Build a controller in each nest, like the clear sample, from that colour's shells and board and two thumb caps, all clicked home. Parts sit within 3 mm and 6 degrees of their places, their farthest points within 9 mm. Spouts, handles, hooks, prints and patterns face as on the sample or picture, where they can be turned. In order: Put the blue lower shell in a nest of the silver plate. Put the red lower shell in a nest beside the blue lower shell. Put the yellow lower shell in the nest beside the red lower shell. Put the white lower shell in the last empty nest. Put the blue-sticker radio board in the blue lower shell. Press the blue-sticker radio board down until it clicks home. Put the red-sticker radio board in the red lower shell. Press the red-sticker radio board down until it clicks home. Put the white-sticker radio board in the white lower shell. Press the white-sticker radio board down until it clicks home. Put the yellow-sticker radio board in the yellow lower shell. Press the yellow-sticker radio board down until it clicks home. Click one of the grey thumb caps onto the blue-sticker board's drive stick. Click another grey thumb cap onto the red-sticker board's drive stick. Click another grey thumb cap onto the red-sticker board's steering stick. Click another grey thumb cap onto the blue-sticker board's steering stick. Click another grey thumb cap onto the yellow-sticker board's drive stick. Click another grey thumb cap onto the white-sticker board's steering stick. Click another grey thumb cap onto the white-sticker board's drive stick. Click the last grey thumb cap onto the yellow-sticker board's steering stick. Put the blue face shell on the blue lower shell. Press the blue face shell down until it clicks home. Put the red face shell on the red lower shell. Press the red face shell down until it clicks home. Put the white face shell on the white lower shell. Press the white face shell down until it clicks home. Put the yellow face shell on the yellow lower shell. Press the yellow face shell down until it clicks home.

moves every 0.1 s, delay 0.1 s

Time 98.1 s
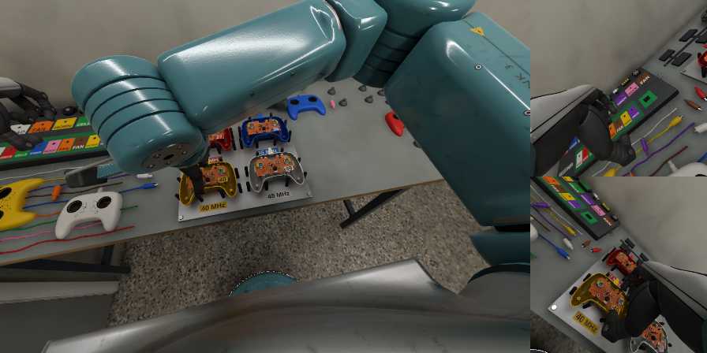C559 R468577298503599487479513597028t516517607i516577608m506544574e537521314 L393565315500600500521500402028t516483607i516423608m506457574e368531226

hold
hold
hold
Rt500498504i499503506
Rt503491512i498512514
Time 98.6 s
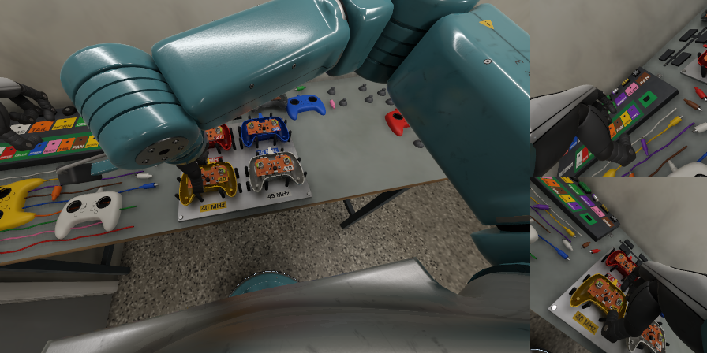C559 R468576298503599487479513597028t516517607i516577608m506544574e537521314 L393565315500600500521500402028t516483607i516423608m506457574e368531225

Rt501482517i499522516
Rt498475512i501524509
Rt498481505i501514502
Rt498489499i501506499
